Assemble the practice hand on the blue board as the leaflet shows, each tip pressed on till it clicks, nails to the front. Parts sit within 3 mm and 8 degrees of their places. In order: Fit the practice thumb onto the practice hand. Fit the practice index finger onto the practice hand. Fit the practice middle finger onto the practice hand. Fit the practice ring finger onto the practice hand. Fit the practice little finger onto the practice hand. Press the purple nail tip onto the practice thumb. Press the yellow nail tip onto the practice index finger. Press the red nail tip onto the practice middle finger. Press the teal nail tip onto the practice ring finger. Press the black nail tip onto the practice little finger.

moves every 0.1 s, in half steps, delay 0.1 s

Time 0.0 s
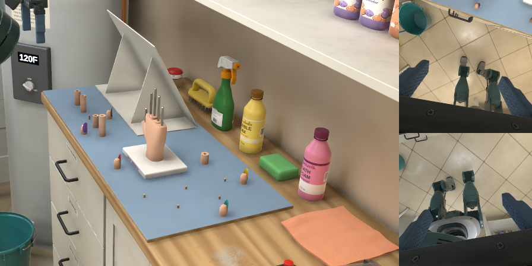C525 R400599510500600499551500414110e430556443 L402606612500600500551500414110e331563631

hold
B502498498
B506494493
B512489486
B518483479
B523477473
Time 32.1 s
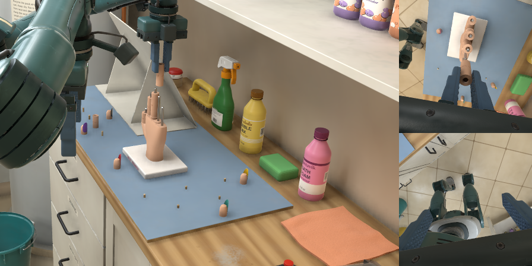C525 R458599453499600499512500401110e459557379 L486616586500600500589500546017e421589612

L501532498
L500524498
L500524500
L499534502
L500548500
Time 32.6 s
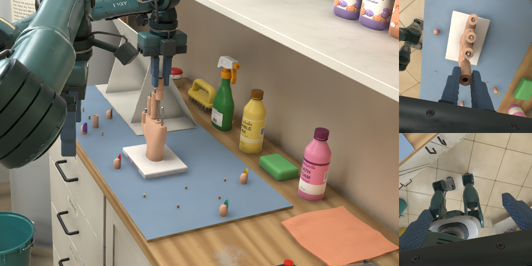C525 R458599453499600499512500401110e459557379 L486625586500600500589500546017e420592612

L500556500
L500556502
L498544500
L498530500
L500516502
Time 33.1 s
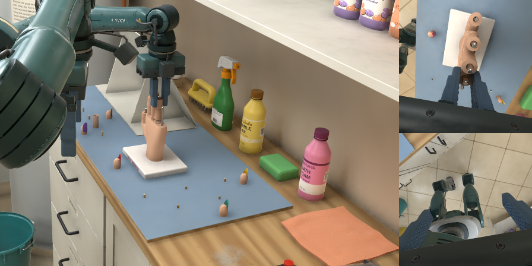C525 R458599453499600499512500401110e459557379 L486638586500600500589500546017e417596613

hold
hold
hold
L500500502
hold
hold
hold
L500500500
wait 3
L500500500500500500511
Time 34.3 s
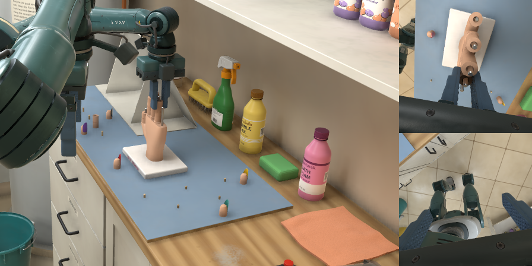C525 R458599453499600499512500401110e459557379 L486639586500600500589500546017e417596613

hold
hold
hold
L500494500500500500511
L500474502
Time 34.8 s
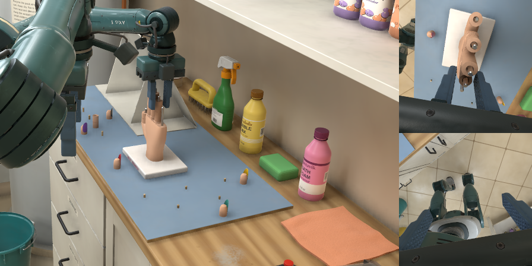C525 R458599453499600499512500401110e459557379 L486639586500600500589500546033e417596613

L496454509
L482444529500496500500
L465450552500494500500
L445492571500496500500
L429536581
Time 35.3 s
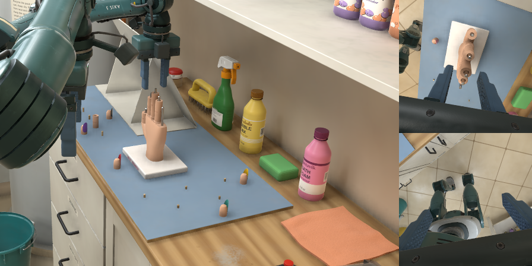C525 R458599453499600499512500401110e459557379 L480627594501600500588499548039e413594614

L422556578500498502500
L422558576
L421560574
L423560574500502500500
L426560575
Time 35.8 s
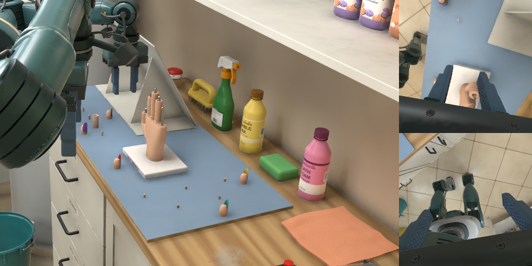C525 R458599453499600500512500401110e459557379 L459643615500600500587500549039e387596615

L426562577500502500500e435500485
L430566576502504500500e447502486
L437566573502504500500e462500488
L457558552e482498494
L474546529
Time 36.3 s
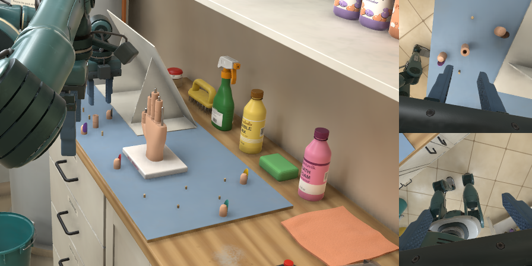C525 R458599453499600499512500401110e459557379 L441660635500600500588500547039e371595611

L487526513
hold
hold
hold
hold
L502522500500502500488
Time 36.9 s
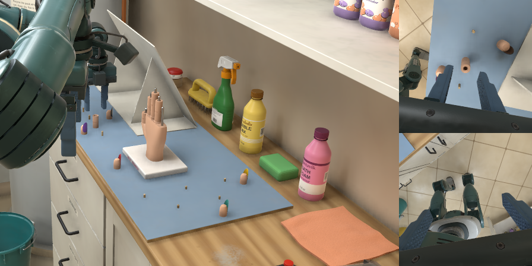C525 R458599453499600499512500401110e459557379 L438665638500600500588500547039e370595611

L502542500
L502546500
L502538500500500500473
L500522498
hold
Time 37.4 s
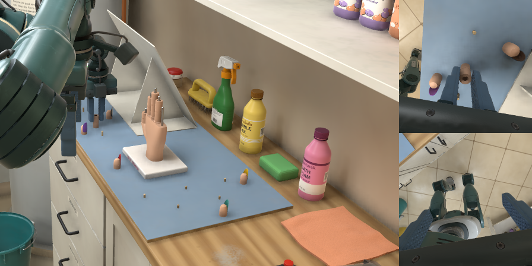C525 R458599453499600499512500401110e459557379 L439675637500600500589500546017e373595612

hold
L500498500
L501480498
L506456492
L524438470
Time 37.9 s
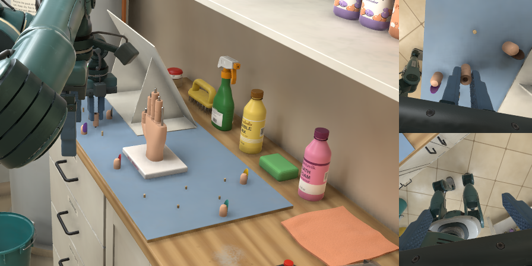C525 R458599453499600499512499401110e459557379 L439672637500600500589500546016e372595612

L540428445500498500500
L545426430e512508505
L543426424
L541424424498500500500
L539426421
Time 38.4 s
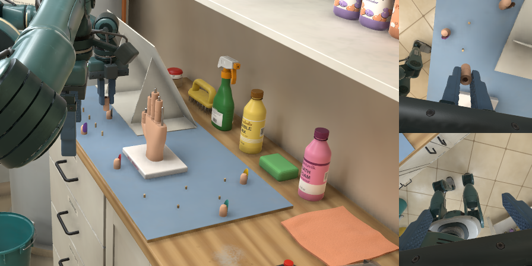C525 R458599453499600499512499401110e459557379 L449652621500600501588499547016e374596612

L536426419
L537428421
L544428419498502500500
L554436423
L569446428
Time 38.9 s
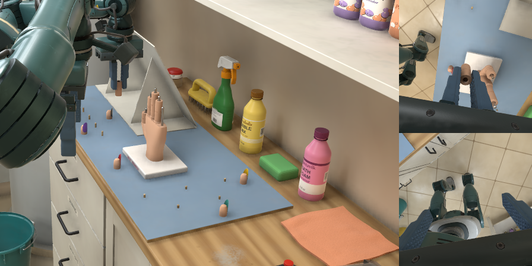C525 R458599453499600499512499401110e459557379 L460632599500600500589500546016e387596615

L581456433
L589470444e608484486
L594480453
L578492465
L554502475
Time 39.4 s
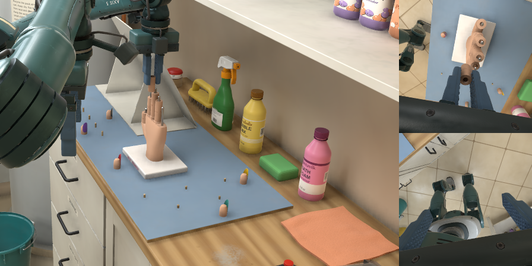C525 R458599453499600499512499401110e459556379 L483622583499600500589501546016e417593613

L526504490501498498500
L508502498
hold
hold
L500522498
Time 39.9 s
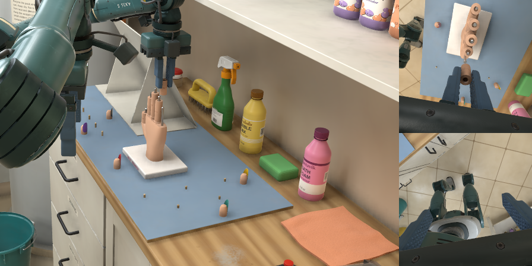C525 R458599453499600499512499401110e459557379 L488623581500600500589500546016e424592611

L501542496
L501540498
L500530500
L500526500
L500528500
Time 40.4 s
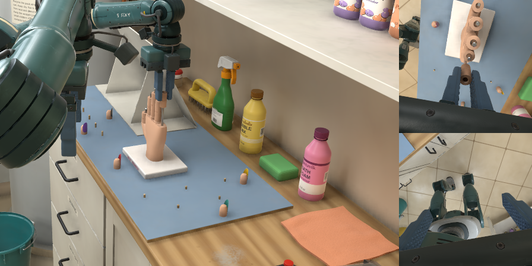C525 R458599453499600499512500401110e459557379 L488631581500600500589500546016e423595612

L500542500
L498554500
L498546500
L500532500
L500518500
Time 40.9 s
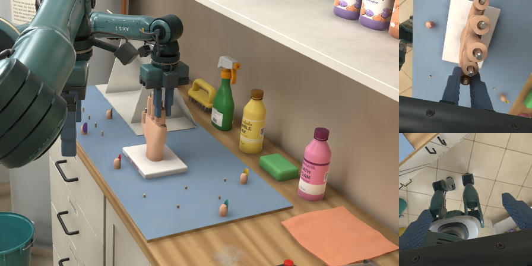C525 R458599453499600499512500401110e459557379 L489643581500600500589500547016e421598612

hold
hold
hold
L500500500
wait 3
L500500500500500500511
hold
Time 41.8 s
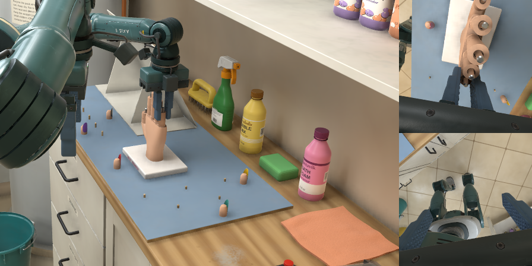C525 R458599453499600499512500401110e459557379 L489644581500600500589500547016e421598612

hold
hold
L500490500500500500513
L500466502
L499438506500494500500
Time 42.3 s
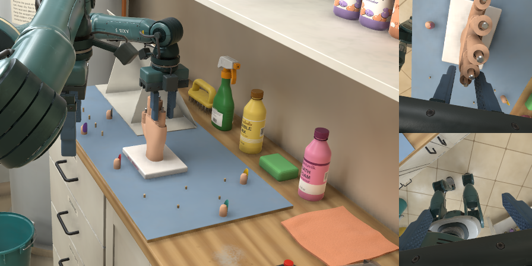C525 R458599453499600499512500401110e459557379 L488643581500600500589500547035e421598612

L494412518500478500500
L486414534500462500500
L469456551500446500500
L451502561500434500500
L434532567500432500500
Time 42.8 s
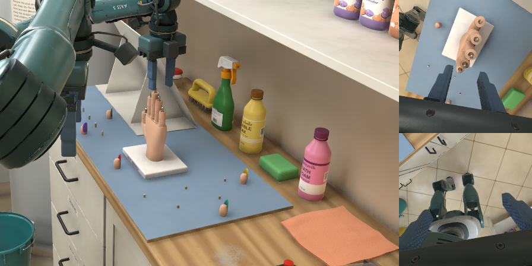C525 R458599452499600500512500401110e459557379 L485625588500600500573500568040e418594613

L422544568500432500500
L414550568500432500500
L409556567500432500500
L408558563500432502500
L410560563500432502500e400496485
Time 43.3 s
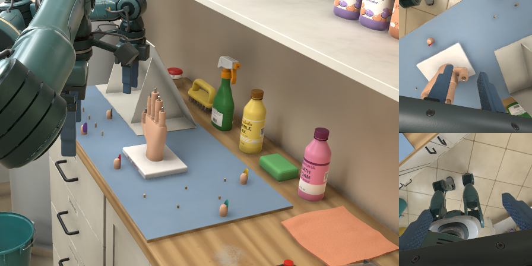C525 R458599453499600499512500401110e459557379 L463637606501600500516500599040e390596616

L412562560500432500500e404498478
L415566555500432500500
L420570550500432500500
L428570544502440500500
L450562531502458500500
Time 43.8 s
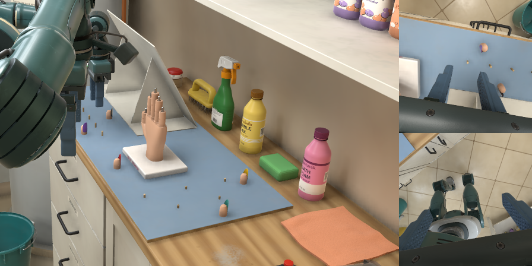C525 R458599453499600500512500401110e459557379 L440655621500600500452500588040e366594609

L469548518500474500500
L487524507
Le500508500
hold
L500498500500500500500
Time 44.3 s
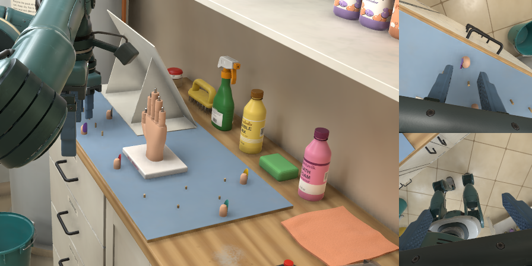C525 R458599453499600499512500401110e459557379 L432665626500600500434500575040e362593607

L500506500500498500489
L500522498
L500538498500498500500
L500548500
L500550500500498500500
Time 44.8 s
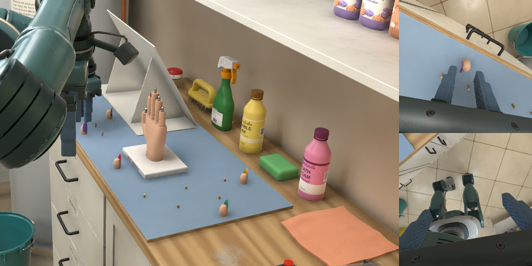C525 R458599453499600499512500401110e459557379 L432670626500600500433500574029e363593608

L498542500
L500526500500500500471
L500512500
hold
hold
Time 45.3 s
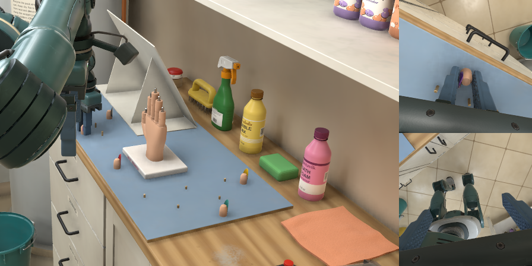C525 R458599453499600499512500401110e459557379 L432679626500600500432500574019e366593609

hold
hold
L500492500
L502470500500504500500
L507452496500516500500e484504494
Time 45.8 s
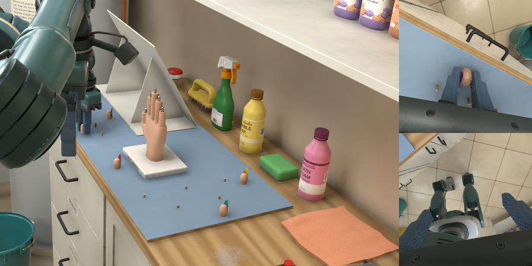C525 R458599453499600499512499401110e459557379 L432677626500600500433500574018e365593609

L514446490500538500500
L521446487500554500500
L527446483500562502500
L536442479500564502500
L545434473498562500500
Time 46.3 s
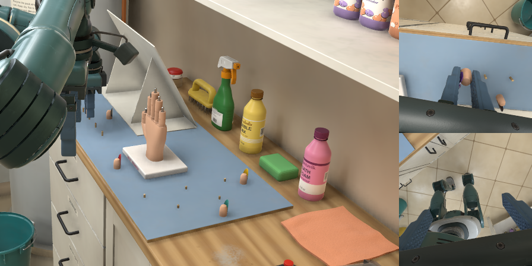C525 R458599453499600499512499401110e459557379 L437662622500600501471499596018e364593609

L556428468498564500500
L563424462500564500500
L565428462500562500500
L565440464500562500500
L566456468500562500500
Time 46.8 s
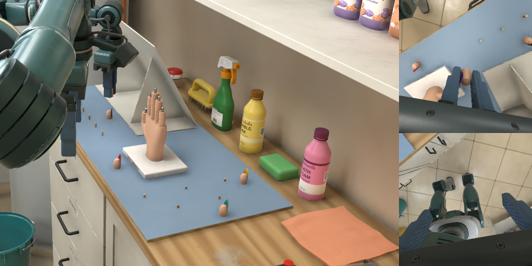C525 R458599453499600499512499401110e459557379 L453642613500600500530500595018e377595613

L567472472498564500500
L566486474498564500500
L564496476500562500500
L558504478502556500500
L543508483500544500500e543500500
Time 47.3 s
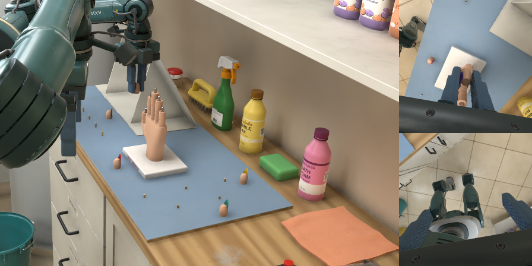C525 R458599453499600499512499401110e459557379 L471637606500600500579500561018e397596616

L528508489500528500500e527498500
L514506497500512498500e511498502
Le500500502
hold
L500500500500500500500
